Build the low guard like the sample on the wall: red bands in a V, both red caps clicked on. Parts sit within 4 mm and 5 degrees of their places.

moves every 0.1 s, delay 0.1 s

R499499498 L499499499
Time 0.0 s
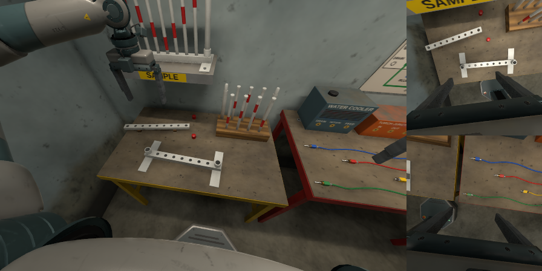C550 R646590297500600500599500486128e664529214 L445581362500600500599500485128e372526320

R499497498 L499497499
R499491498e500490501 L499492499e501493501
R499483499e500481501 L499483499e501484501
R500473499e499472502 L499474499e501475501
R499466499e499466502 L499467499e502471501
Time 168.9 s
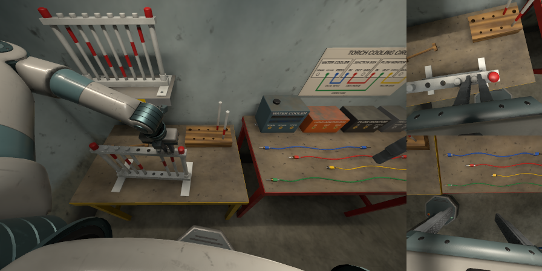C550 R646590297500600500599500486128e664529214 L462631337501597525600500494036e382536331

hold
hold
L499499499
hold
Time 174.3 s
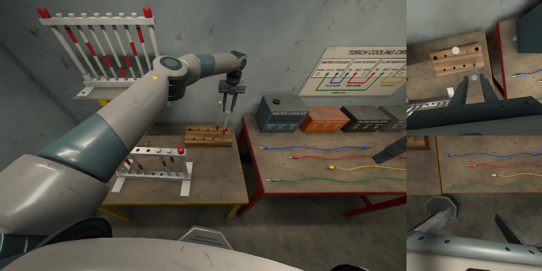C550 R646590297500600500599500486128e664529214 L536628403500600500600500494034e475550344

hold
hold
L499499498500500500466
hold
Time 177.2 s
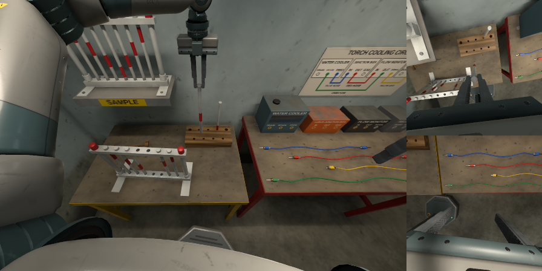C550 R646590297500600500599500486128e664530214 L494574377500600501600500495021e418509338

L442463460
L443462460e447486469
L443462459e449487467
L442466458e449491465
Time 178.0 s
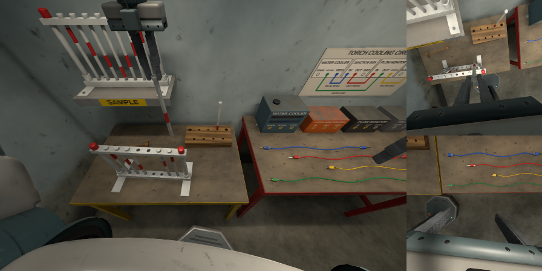C550 R646590297500600500599500486128e664530214 L459553353500600500600500495021e383503318

L441497459e451518462
L451502466500501500500
L464507474
L478512484
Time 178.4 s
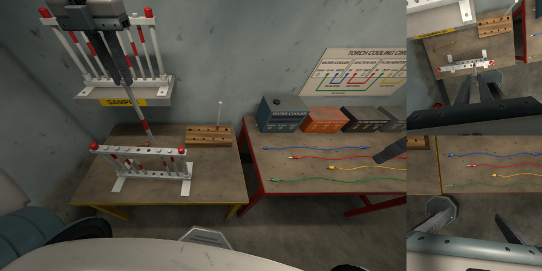C550 R646590297500600500599500486128e665530214 L442551341501600501600500495021e367507305

L489514492
L496511497
hold
hold
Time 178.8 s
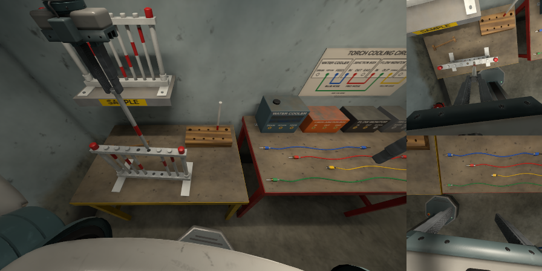C550 R646590297500600500599500486128e665529214 L436555337500600501600500494021e362511302

hold
L499499498
hold
hold
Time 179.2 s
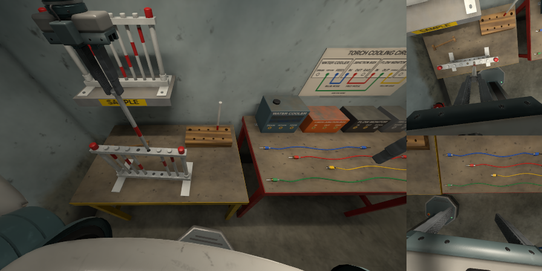C550 R646590297500600500599500486128e665529214 L436556337500600500600500494021e362512302

hold
hold
L500499499
hold
L500499500
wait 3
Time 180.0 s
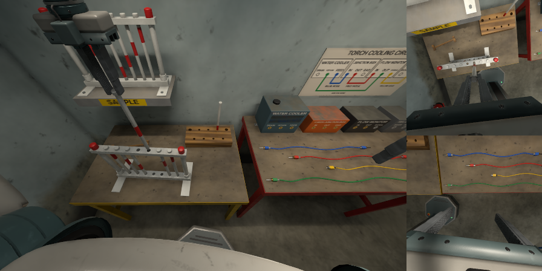C550 R646590297500600500599500486128e665529214 L436556337500600500600500494021e362512302

hold
L498500498
hold
L497502497
L498504498
L498506498
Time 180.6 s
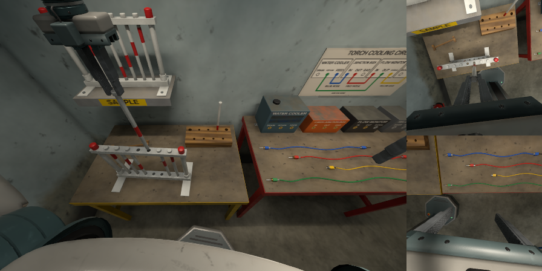C550 R646590297500600500599500486128e665529214 L436557337500600500600500494021e362512302

L499506498
L499506498
L499506499
L499506499
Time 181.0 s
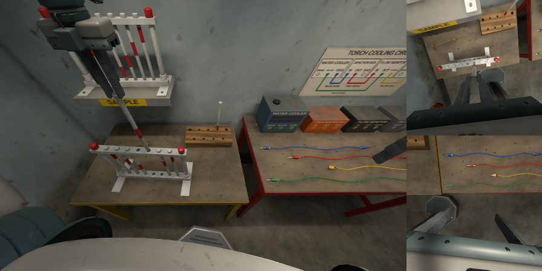C550 R646590297500600500599500486128e665529214 L436559337500600500600500494021e361513302

L499507499
hold
L499503499
hold
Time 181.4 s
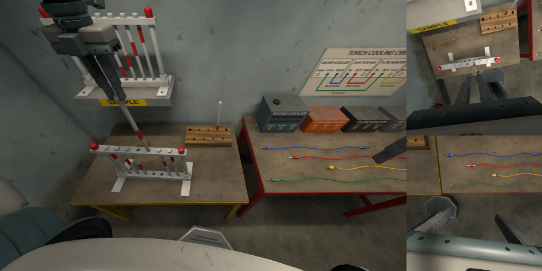C550 R646590297500600500599500486128e665529214 L436561337500600500600500494021e361514302

hold
hold
L500505498
L500513499e499503501
L500528499e498509502
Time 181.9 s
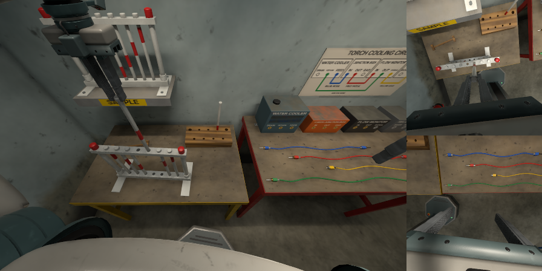C550 R646590297500600500599500486128e665529214 L436562337500600500600500494021e361515302

L500542500e497515504
L501556501499500500500e496522507
L501566501e497526509
L501571500e497529509
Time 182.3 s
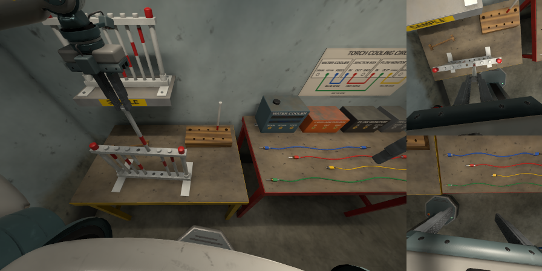C550 R646590297500600500599500486128e665530214 L436573337500600500600500494021e359519303

L501574500e499530510
L501574499e500529510
L500573498
L500569498
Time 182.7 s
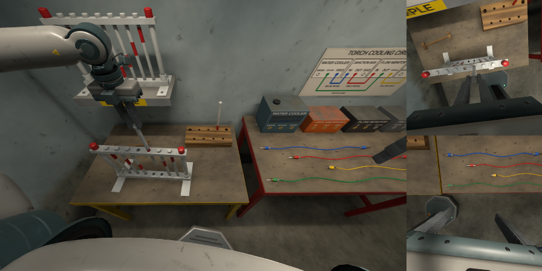C550 R646590297500600500599500486128e665529214 L437596338500600499600500494021e358528306

L499562498
L499548498
L499533498
L500518498
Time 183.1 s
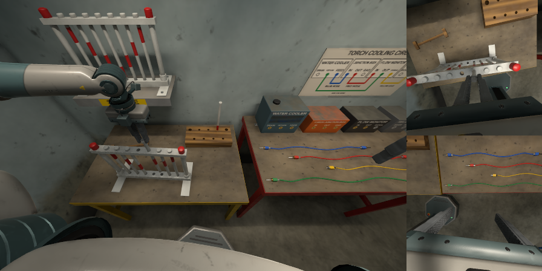C550 R646590297500600500599500486128e665529214 L437617338500600499600500494021e358537308

hold
L500502499
hold
hold
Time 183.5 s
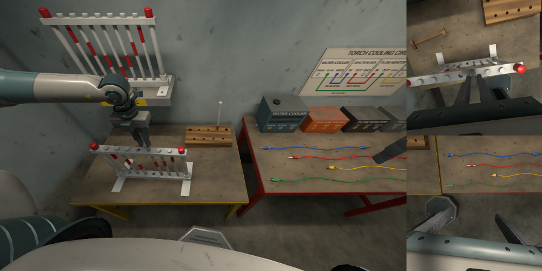C550 R646590297500600500599500486128e665529214 L437621338500600500600500494021e358539309

hold
L499500499
L499502499
L499504499
L500506499
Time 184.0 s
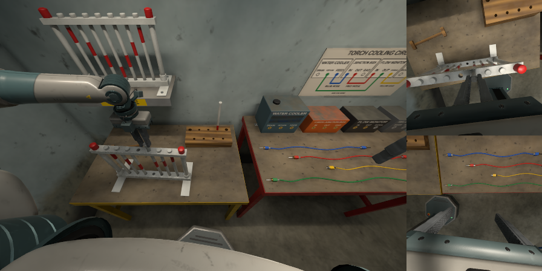C550 R646590297500600500599500486128e665529214 L437622338500600500600500494021e358539309

L500506499
L500506499e503498503
L499506499e502499502
L499506499
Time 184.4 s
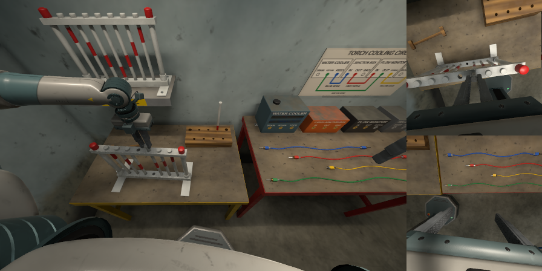C550 R646590297500600500599500486128e665529214 L437624338500600499600500494021e359540309

L499507498
L500507499
L500506499
hold
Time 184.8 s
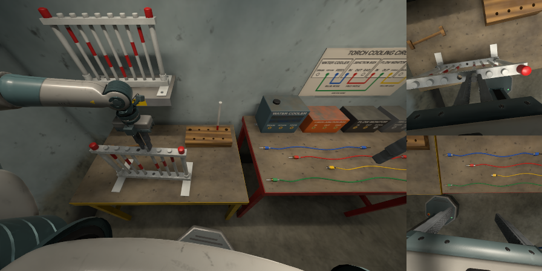C550 R646590297500600500599500486128e665529214 L437627338500600500600500494021e359540310

hold
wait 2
L499503498
L499507498
L499511498
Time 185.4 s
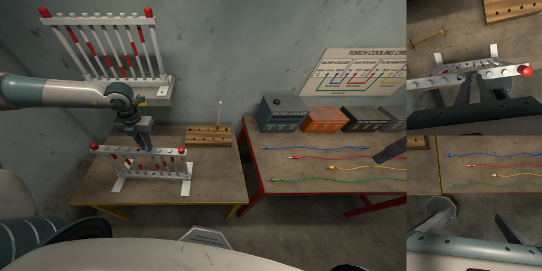C550 R646590297500600500599500486128e665529214 L437628338500600500600500494021e359541310

L499512499
hold
L500504499
hold
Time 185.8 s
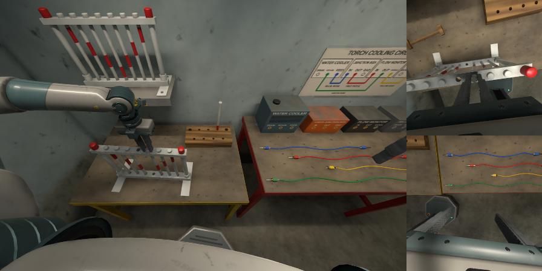C550 R646590297500600500599500486128e665529214 L437631338500600500600500494021e359543310

hold
hold
L499500499500500500516
hold
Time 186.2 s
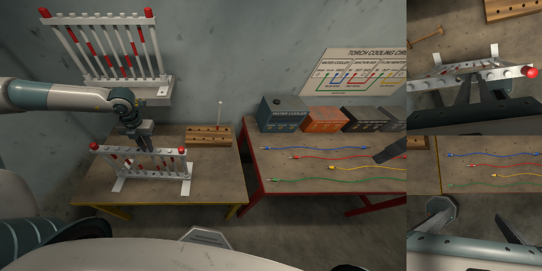C550 R646590297500600500599500486128e665529214 L437632338500600500600500494023e359543311

hold
hold
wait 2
L499494499
L500488499
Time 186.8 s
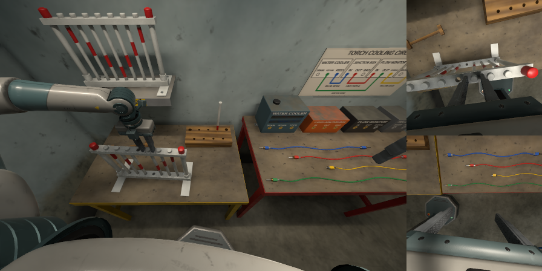C550 R646590297500600500599500486128e665529214 L437632338500600500600500494037e359543311

L501481501
L505477505
L514475515501499500500
L523476526e524483524
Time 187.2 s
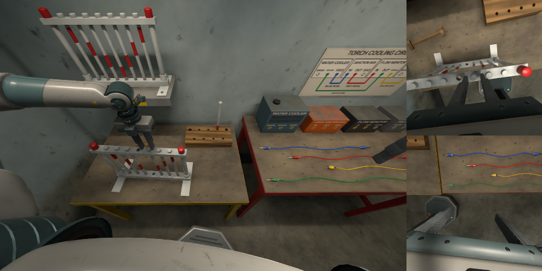C550 R646590297500600500599500486128e665529214 L438625339500600500600500494037e360540311

L533477537502499500500e535480533
L541477545502499500503
L545479549503499500500
L547482551
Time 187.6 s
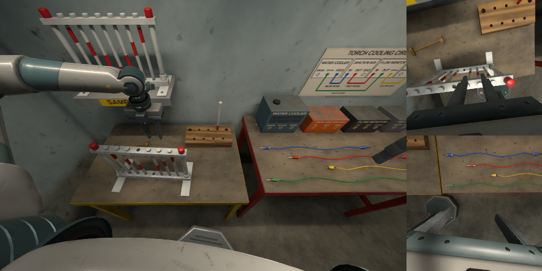C550 R646590297500600500599500486128e665529214 L448619350500600501600500496040e368536319

L548486551503500500500
L550490552503500499500e555493536
L550493552503500499500
L551495552504500499500
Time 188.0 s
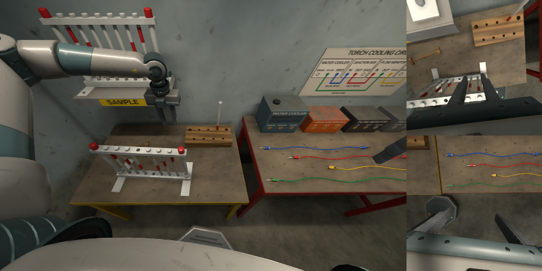C550 R646590297500600500599500486128e664530214 L463615366499600503600501496040e384532331

L551495552
L551496551504500500503
L551495551504500500500
L551493551505500499500e562501520
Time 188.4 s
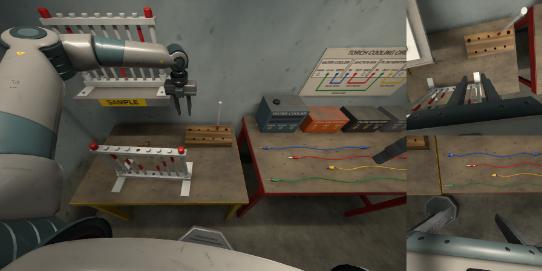C550 R646590297500600500599500486128e664530214 L479614383500600506600501496043e402532340

L551491551505500499500
L551491551506500499500
L552492550506500499500
L553495550507500500500
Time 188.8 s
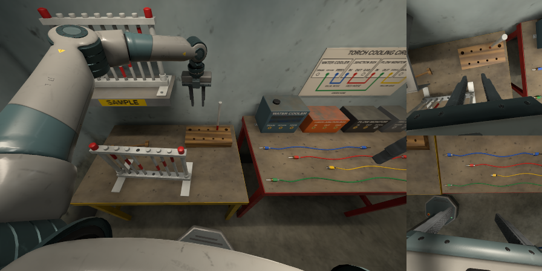C550 R646590297500600500599500486128e664530214 L498611401500599510600500496043e427533347

L553500549508500500500
L554506548508501500500
L552513546509501499500
L550518543509501499500
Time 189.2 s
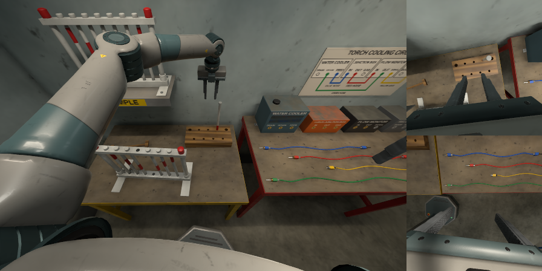C550 R646590297500600500599500485128e664530213 L513612414500599516600500496043e444536348

L541521536508501499500
L531521527507501500500
L518519517
L508517508
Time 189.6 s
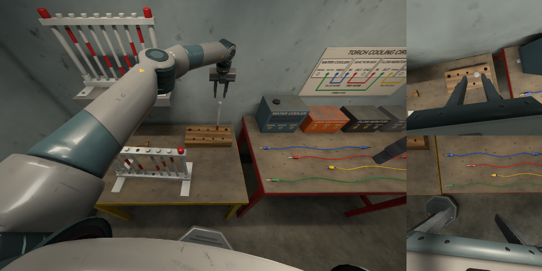C550 R646590297500600500599500485128e664529213 L526619425501598522600500495043e466545346

hold
L498506500
hold
hold
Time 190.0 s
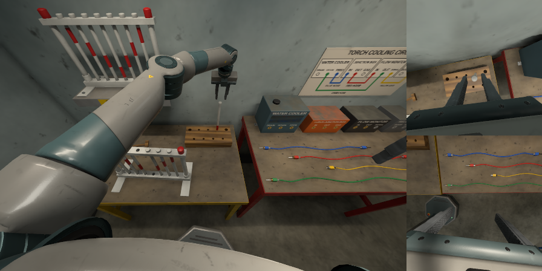C550 R646590297500600500599500486128e664529213 L528622427501597524600500495043e472549345

hold
hold
hold
hold
L497498497
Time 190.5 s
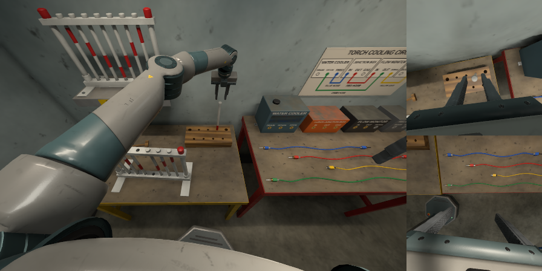C550 R646590297500600500599500486128e664530213 L527623427501597524600500495043e472549345

hold
hold
hold
hold
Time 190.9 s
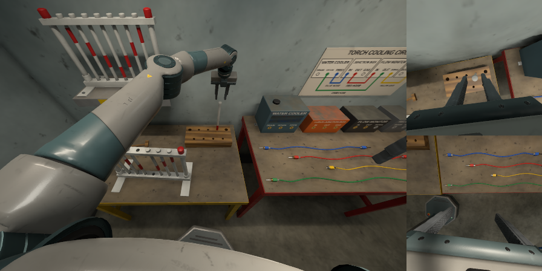C550 R646590297500600500599500486128e664529213 L527622427501597524600500495043e471549345

L498503498
L498507497501500500496
L498514497
L498519497500500499494
L498519498500500499500
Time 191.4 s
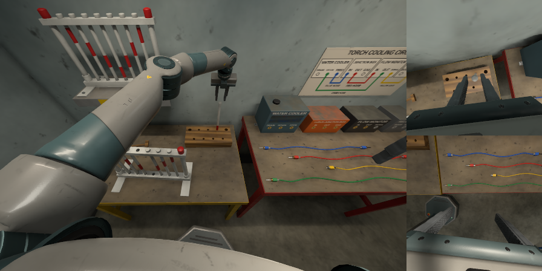C550 R646590297500600500599500486128e664529214 L527625426501597525600500495035e470550345

L498516498
L499509498
hold
hold
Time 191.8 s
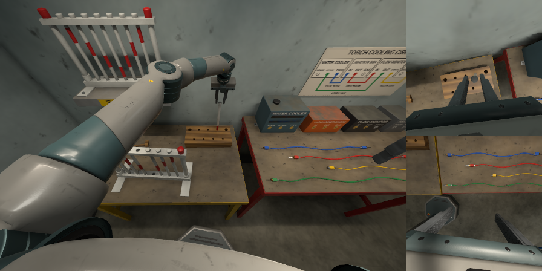C550 R646590297500600500599500486128e664529213 L527630426502597525600500495035e470553345

L498500498500500500466
hold
hold
hold
hold
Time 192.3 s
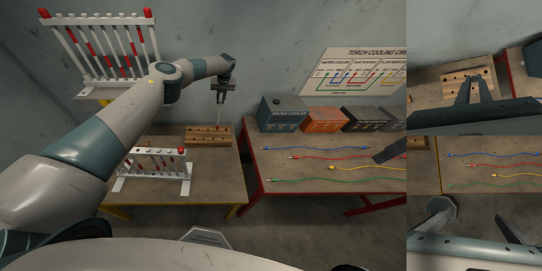C550 R646590297500600500599500486128e664530214 L527630426502597525600500495020e470553345

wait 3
L498493498
L498485498
L498469498
L498453498
L494439495
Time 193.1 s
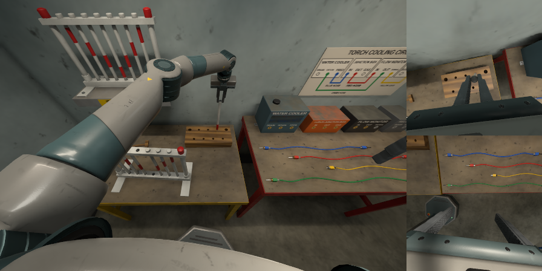C550 R646590297500600500599500486128e664529213 L527626426501597525600500495020e470551345

L489433491
L477433483500499500500
L467437475
L457444468500499500500e437453501
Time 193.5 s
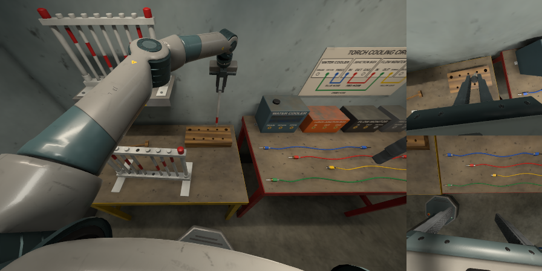C550 R646590297500600500599500486128e664530213 L524606424501597525600500495020e464539346

L451449463
L448453460499499500500
L447456458
L447458457499499500500
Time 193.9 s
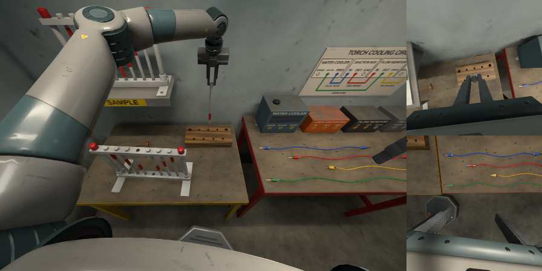C550 R646590297500600500599500486128e664530213 L510590413501597526600500496020e442525346

L446460456499499500500
L446463455
L445465453
L444467452e440480474
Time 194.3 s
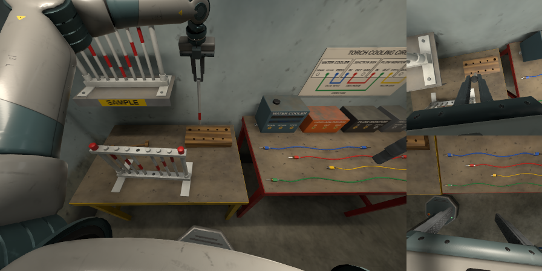C550 R646590297500600500599500486128e664530213 L493578400501597526600500497020e421515341

L444468452e441482471
L444469452e443484469
L445469451
L446468451
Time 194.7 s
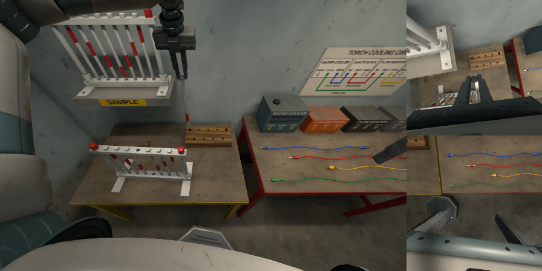C550 R646590297500600500599500486128e664530214 L477568386501597526600500497020e402509332

L446466451
L447466451
L446467451e451496460
L446471450499501500500e452500459
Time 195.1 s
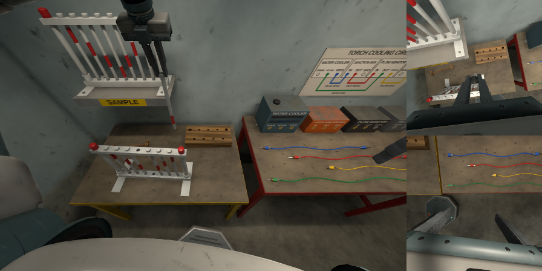C550 R646590297500600500599500486128e664530214 L460558371501597526600500497020e385506321

L445475449e452504457
L444482448e451511456
L443488447499501500500e452517455
L443494448e453523455
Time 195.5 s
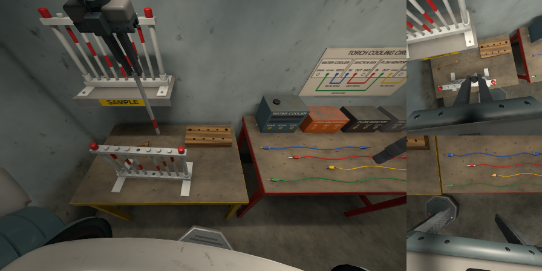C550 R646590297500600500599500486128e664530214 L444551356501597526600500496020e369507308

L446499451499501500500e458526457
L456504459
L467508469
L480512481
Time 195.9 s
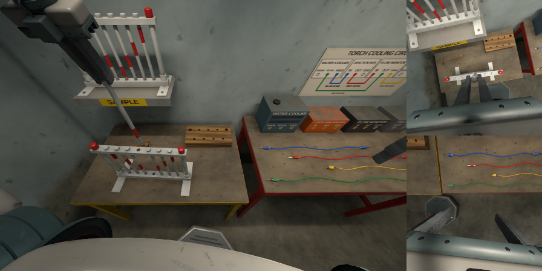C550 R646590297500600500599500486128e665530214 L428551342501597525600500495020e355514294

L490513490
L496511496
L499506498
hold
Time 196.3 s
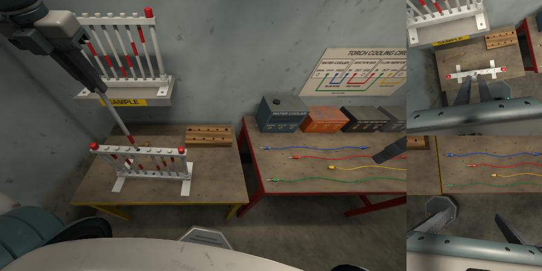C550 R646590297500600500599500486128e665529214 L424555339501597525600500495020e351519290

hold
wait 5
L501499499
hold
hold
